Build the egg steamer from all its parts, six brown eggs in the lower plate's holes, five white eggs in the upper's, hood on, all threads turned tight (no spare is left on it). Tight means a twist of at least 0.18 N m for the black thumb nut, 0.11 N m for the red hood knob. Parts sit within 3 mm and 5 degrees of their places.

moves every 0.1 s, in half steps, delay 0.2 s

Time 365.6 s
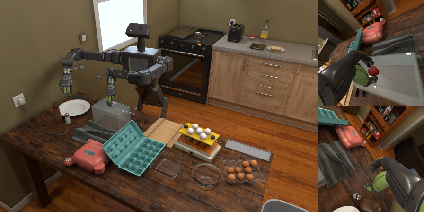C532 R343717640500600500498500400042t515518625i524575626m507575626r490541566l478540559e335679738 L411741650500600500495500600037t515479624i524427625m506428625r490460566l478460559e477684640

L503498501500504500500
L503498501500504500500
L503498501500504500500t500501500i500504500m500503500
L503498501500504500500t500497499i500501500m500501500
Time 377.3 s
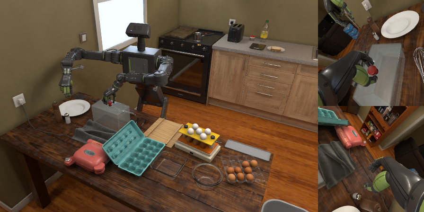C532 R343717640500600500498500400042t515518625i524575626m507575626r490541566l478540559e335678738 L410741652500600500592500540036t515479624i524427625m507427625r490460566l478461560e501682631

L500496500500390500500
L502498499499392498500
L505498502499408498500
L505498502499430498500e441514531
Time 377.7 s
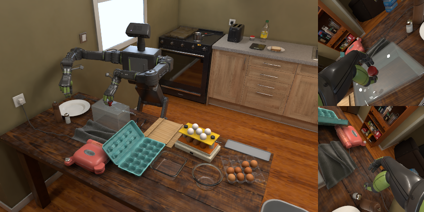C532 R343718640500600500498500400042t515518625i524575626m507575626r490541566l478540559e335678738 L410741652499600500528500596036t515479624i524427625m507427625r490460566l478461560e483684637

L504498501499462498500
L503498503499486498500
hold
hold
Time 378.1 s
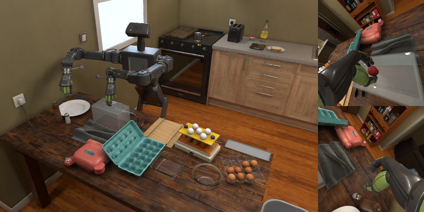C532 R343718640500600500498500400042t515518625i524575626m507575626r490541566l478540559e335678738 L410741652500600499495501600036t515479624i524427625m507427625r490460566l478461560e475686641

L502498499500504500500t500495500i500505500m500505500
L504500499
L504500501500504500500m500506500
L504498501500504500500t500499500i499500500m500501500
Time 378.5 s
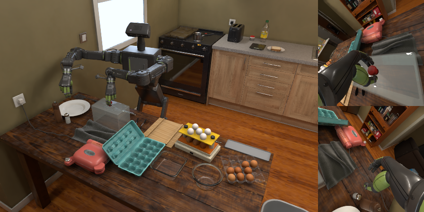C532 R343718640500600500498500400042t515518625i524575626m507575626r490541566l478540559e335678738 L410741652501600499496501600033t515477624i524429625m507429626r490460566l478461560e475686641

L504498499500506500500t501494499i499502500m499503499r500500499l501500499
L502498499500506500500t501487497i499504499m499505498r500500497l501500497
L503498501500504500500t501484496i500506498m499506497
L503498501500508500500r500500497
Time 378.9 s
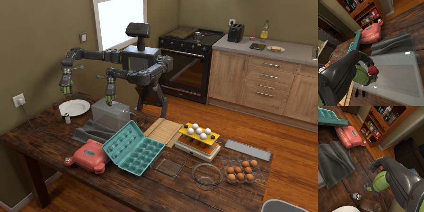C532 R343718640500600500498500400042t515518625i524575626m507575626r490541566l478540559e335678738 L410741652501600499500501600029t515476624i523432625m506432625r490460566l479461559e476686640

L503498501500524500500t500485496i500507498m500508497r500500497l501500497
L503498501501546502500
L503498501501570502500t499488497i499506499m501507498r500500497e553508471
L501498502500588500500t499490498i499504500m500506499r500500497l500500498
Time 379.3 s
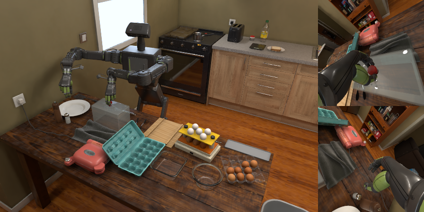C532 R343718640500600500498500400042t515518625i524575626m507575626r490541566l478540559e335678738 L410741652501600499513500599026t516474624i524432625m506432625r490460562l479461556e480685638

L501498504500596500500l500500498
L501498504501598502500t500488497i499505499r500499497l500499498
L501500504501598502500t501486497i499506499m500507498l500499498e575498478
L501500504501598502500t501485496i499507498m500508497
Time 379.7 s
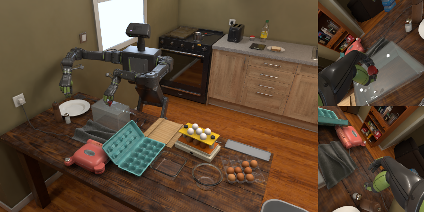C532 R343717640500600500498500400042t515518625i524575626m507575626r490541566l478540559e335678738 L410741652500600499576500565026t515474624i524433625m506432625r490460558l479461553e496686632

L501500504501590502500r499499499l500499499
L501500504501582502500i499506498
L501498504500578500500r499498499l500499499
L503498503500576500500
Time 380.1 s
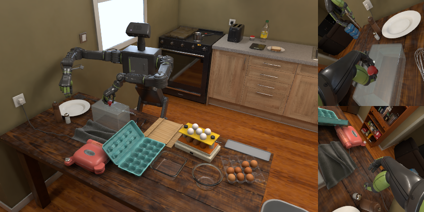C532 R343718640500600500498500400042t515518625i524575626m507575626r490541566l478540559e335678739 L410741652500600499599500510026t515474624i523434625m506433625r490459557l479459552e507685630

L501498504501576502500e484540503
L501498504501580502500
L503498503501586502500
L503498501500592500500
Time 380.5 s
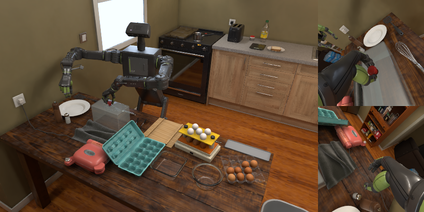C532 R343718640500600500498500400042t515518625i524575626m507575626r490541566l478540559e335678739 L410741653499600500590500456026t515474624i523433625m506433625r490458556l478459551e504691630

L503498501500598500500t500487497i499505499m501506498
L503498503499600503500t500485497i499506499m501507498
L503498503499598503500t500485496e407482536
L505498502500588500500e412468539
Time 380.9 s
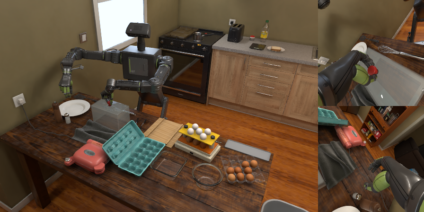C532 R343718640500600500498500400042t515518625i524575626m507575626r490541566l478540559e335678739 L410741652500600501541501409026t515474624i523433625m506433625r490458556l478459551e489696635

L504498501499570498500
L504498501497544499500
L504498501498518501500t500487496
hold
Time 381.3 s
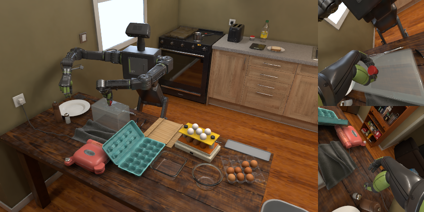C532 R343718640500600500498500400042t515518625i524575626m507575626r490541566l478540559e335678739 L410741653500600502484502401026t515474624i523433625m507432626r490458556l478459551e474692642

Lt500488497i499505498m500507497
Lt500486496i499506498
hold
Lt500493499i500503500m500504499
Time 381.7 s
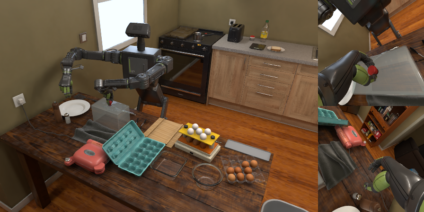C532 R343718640500600500498500400042t515518625i524575626m507575626r490541566l478540559e335678738 L410741653500600502480501402026t515474624i523433625m507432625r490458556l478459551e474692642

L503498501498498501500t500501500i500500501m500500501
L503498501498496501500t500503500i500498500m500498500
L503498501500494500500t500504500i500496500m500496500
L503498501500480500500
L503498501502458499500
